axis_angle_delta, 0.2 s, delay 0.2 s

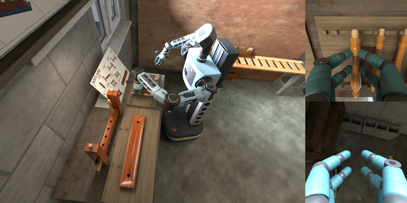R 270 -440 741, 45 0 -89, 0 -100 0, 19, tips 18 -18 131, 19 18 131, -19 17 131, -19 -17 131. L 522 55 858, 1 -1 -100, -27 -96 1, 7, tips 19 10 130, 19 -13 130, -19 -14 131, -19 13 130. Base. Camera 573 805 1742, -14 -59 -80, -99 16 5

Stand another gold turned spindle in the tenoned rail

right position: 0.0 0.0 0.0; thumb: 0.0 0.0 0.0; index: 0.0 0.0 0.0; middle: 0.0 0.0 0.0; ring: 0.0 -0.1 0.0
left position: 1.7 2.2 10.1; rotation: -0.53 -0.81 -0.23 10.4; gripper: 0.0; thumb: 0.0 -1.5 -0.7; index: 0.0 2.2 -1.2; middle: 0.0 2.4 -1.2; ring: 0.0 -2.2 -1.2
base: 0.0 0.0 0.0
